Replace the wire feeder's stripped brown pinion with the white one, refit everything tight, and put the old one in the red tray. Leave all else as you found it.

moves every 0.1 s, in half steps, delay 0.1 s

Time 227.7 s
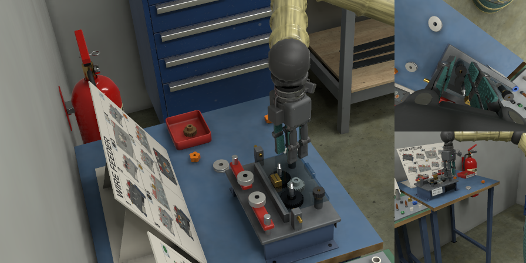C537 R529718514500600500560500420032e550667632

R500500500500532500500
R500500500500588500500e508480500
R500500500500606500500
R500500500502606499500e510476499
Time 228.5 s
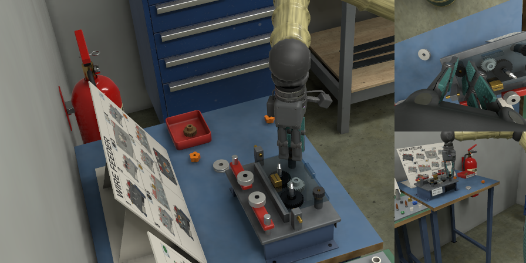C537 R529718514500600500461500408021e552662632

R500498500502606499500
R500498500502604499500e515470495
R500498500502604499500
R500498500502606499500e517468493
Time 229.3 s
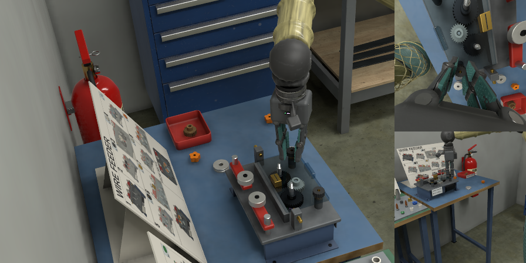C537 R529718514500600500409500541020e559648630

R500498500500608500500
R500498500499608498500e525460486
R500498500499610498500
R500498500499610498500e530458480
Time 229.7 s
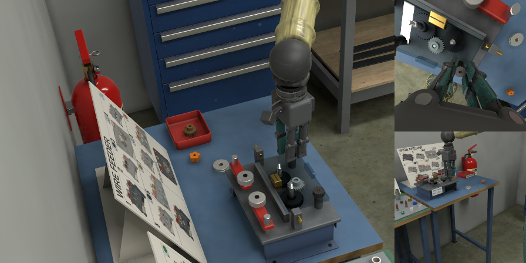C537 R529718514500600500468500595020e565640627

R500498500500612500500e531458480
R500498500500614500500
R500498500500614500500e541452471
R500498500500614500500
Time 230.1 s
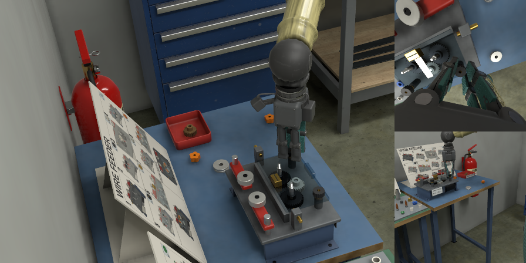C537 R529718514500600500549500587020e572630622

R500498500500616500500e546450461
R500498500500606500500
R500498500500566500500
hold
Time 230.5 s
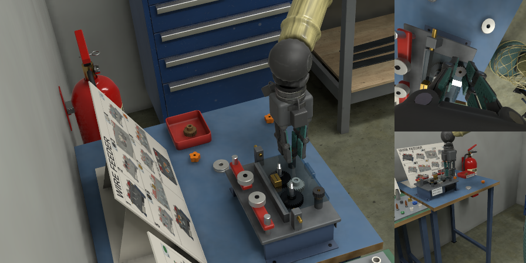C537 R529718514500600500596500526020e581620614

hold
R501498502500492500511
R500498500500450500500e474524523
R500498500502404499500e455544539
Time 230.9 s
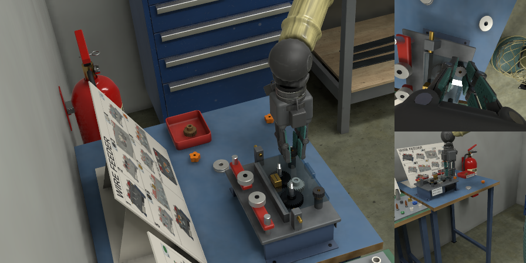C537 R529718514500600500596500529027e583618613

R499502502500386500500e450554541
R500502500500384500500e453554537
R502498499501386502500
R500500500501386502500e460550527
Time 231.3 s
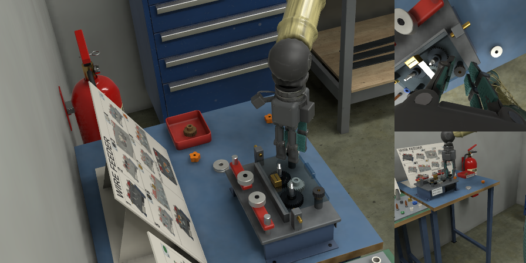C537 R529718514500600500543500590032e573628621

R501500498500388500500
R500502500500390500500e466548519
R500500500500392500500
R502500499500392500500e471544515
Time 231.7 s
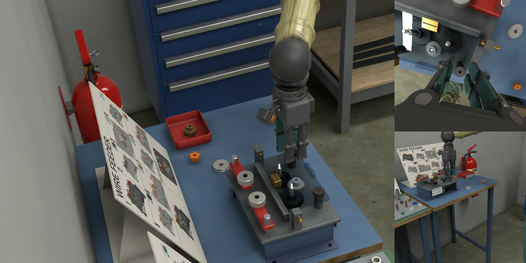C537 R529718514500600500461500592032e566638627

R501500498500392500500
R500502500502392499500e474540510
R500500500500392500500
R502500499500390500500e478538509
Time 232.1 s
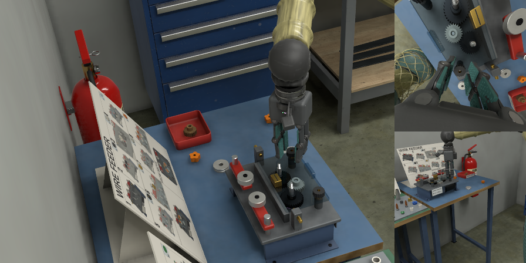C537 R529718514500600500407500536032e560647629

R502500499501390502500
R501500498500392500500e483534505
R501500498500396500500
R500500500500398500500e483532505
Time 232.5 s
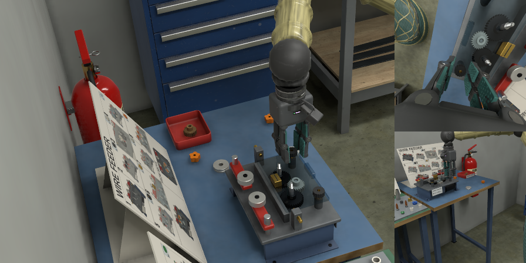C537 R529718514500600500410500457032e556655631

R500500500500396500500
R500500500500396500500e486530502
R502500499500396500500
R502500499500396500500e488528502
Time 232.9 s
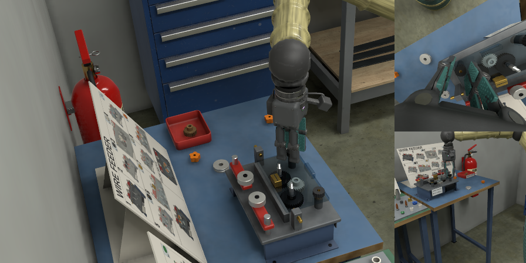C537 R529718514500600500466500406032e553661632

R502500499500396500500
R499500498500396500500e488526502
R499500498500396500500
R502500499500398500500e490524501
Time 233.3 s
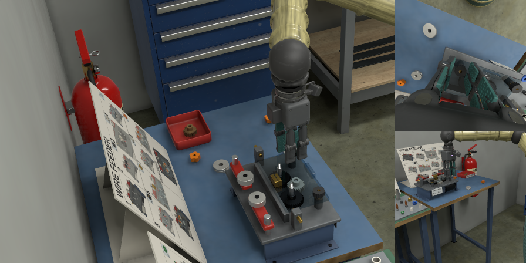C537 R529718514500600500543500409032e550667632

R502500499500444500468
R502498499500524500500
R502500499500584500500e508482500
R500498500500604500500
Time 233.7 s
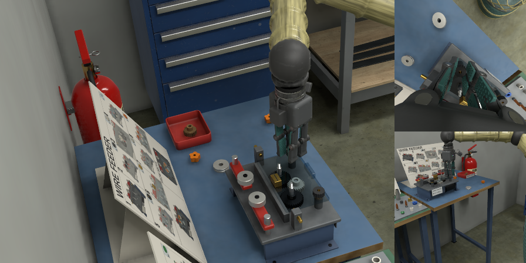C537 R529718513500600500556500417021e549669632

R500498500500604500500e510476499
R500498500500604500500
R500498500500606500500e512474498
R500498500500604500500
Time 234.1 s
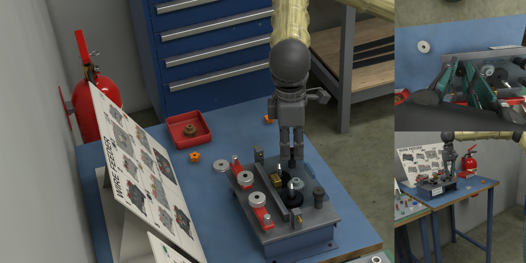C537 R529718514500600500481500402021e552663632

R500498500502604499500e511474496
R500498500502604499500
R500498500502604499500e513472496
R500498500502604499500
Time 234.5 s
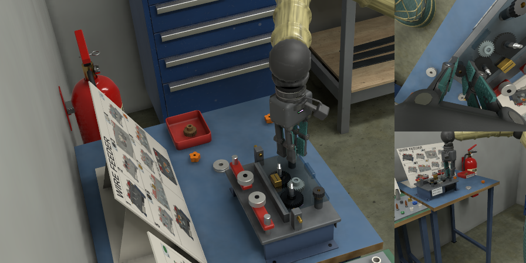C537 R529718514500600500418500443021e554658632

R500498500502606499500e517468493
R500498500502608499500
R500498500500610500500e519466492
R500498500500610500500
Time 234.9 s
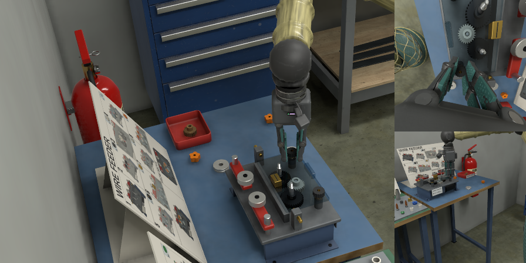C537 R529718514500600500402500520021e558651630

R500498500499608498500e522464489
R500498500499608498500
R500498500499610498500e525462486
R500498500499610498500
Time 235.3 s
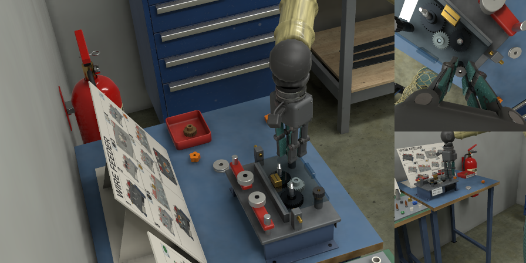C537 R529718514500600500447500585021e563643628

R500498500500608500500e528460483
R500498500500612500500
R500498500500614500500e535454477
R500498500500614500500
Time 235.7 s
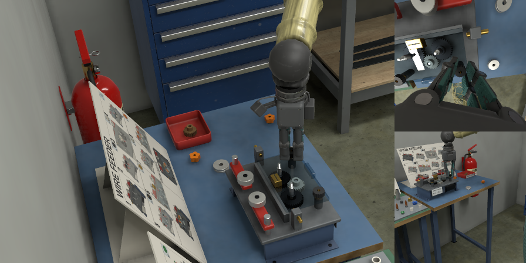C537 R529718514500600500527500596021e569634624

R500498500500608500500e539452471
R500498500500584500500
R500500500500460500500e486516510
hold
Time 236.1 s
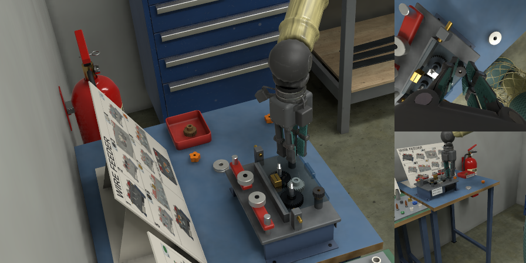C537 R529718514500600500578500563021e576625618

R500500500
hold
hold
R500500500501496502512
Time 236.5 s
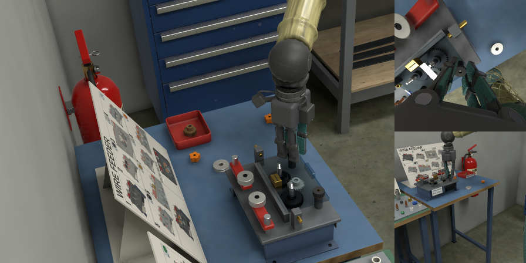C537 R529718514500600500558500581020e573628621

hold
hold
hold
hold
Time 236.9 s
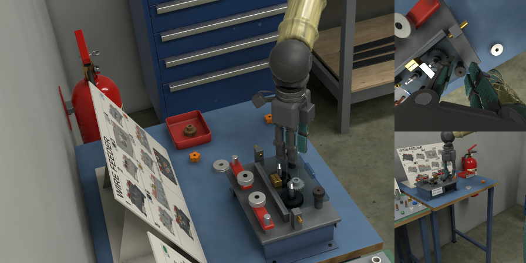C537 R529718514500600500557500582032e574628621

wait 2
R502472499
R498446501500500500521
R479444513500496500500e504500513
R452460527500490500500e488516522
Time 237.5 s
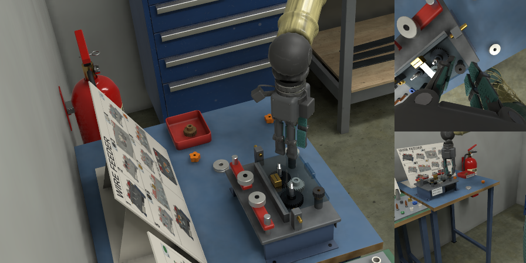C537 R529713514499600500557500582033e575626621

R420482547499486498500e479528527
R403494559502482499500e473534527
R396500563502480499500e470540524
R395508561500480500500e469540520
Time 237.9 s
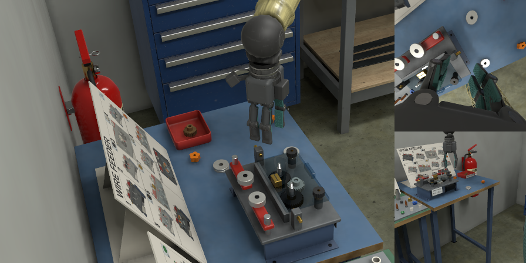C537 R514707523500600500549500587053e571632627

R406540556501480502500e467546516
R424572544501480502500e466550512
R445598532501482502500e465552509
R465606521501482502500e467548508
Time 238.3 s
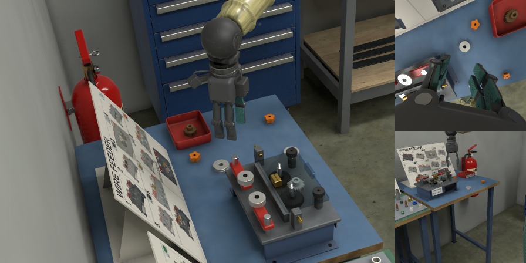C537 R494715535501600500535500594053e564642631

R479598513501484502500e472542504
R489580505501488502500e480532502
R496546501501494502500
R501514502
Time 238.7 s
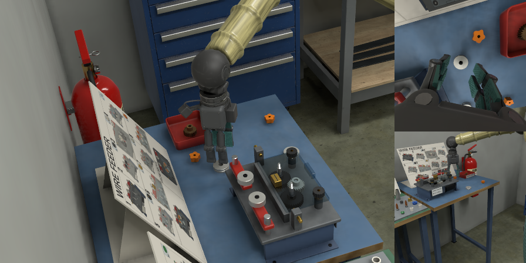C537 R488735538501600500524500597053e558651632

hold
hold
hold
hold
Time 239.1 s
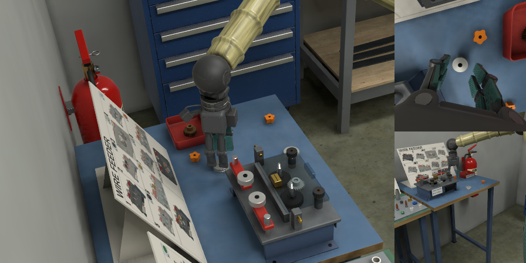C537 R488737538500600500523500597053e558651632

R499516498
R499532498
R499536498
R502528499500500500471
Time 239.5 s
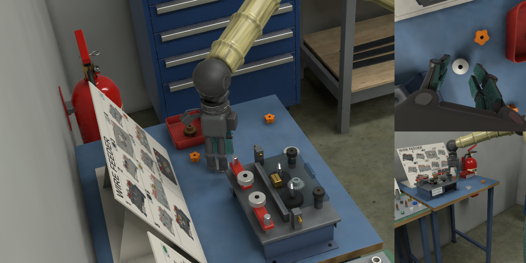C537 R488741538500600500523500597053e557652631

R504514499
R502504499
hold
hold
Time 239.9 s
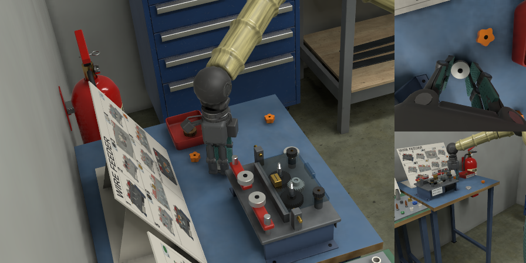C537 R488745538500600500523500597037e556653631

hold
R502464499e507494508
R501424498498502501500e515480508
R507388489498510501500e525460499
R516374478500518500500e529450485
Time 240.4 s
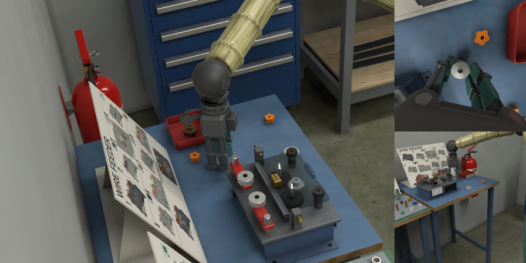C537 R488737538500600500524500597036e558651632

R525372467502520499500e530446476
R531378457502522499500e529448466
R548410433500522500500e527450452
R566448409500520500500e523456439
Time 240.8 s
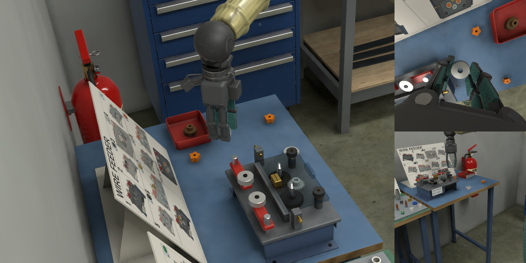C537 R492711532500600500538500593036e564640628

R576478393500520500500e520462429
R579492390500522500500e519468425
R581498389500522500500e518472423
R580500392499520498500e520476423
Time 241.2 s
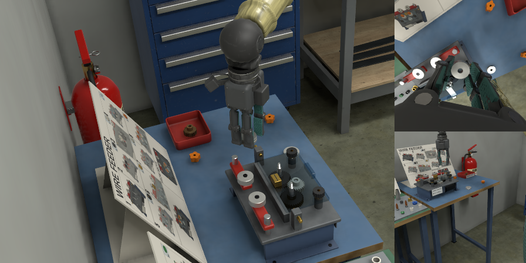C537 R508704511499600500552500585036e569632613

R572504400498518499500e521480425
R561512414498516501500e518486436
R541528443498514501500
R524540468499510498500
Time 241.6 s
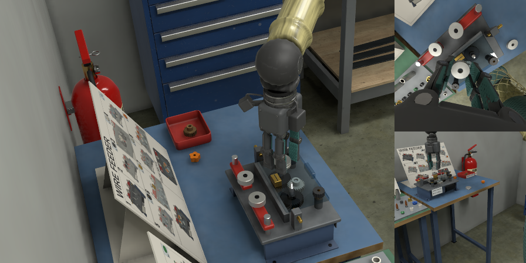C537 R523705489499600501563500577036e574627597

R509528487
R501510498
R501498502498500501500
hold
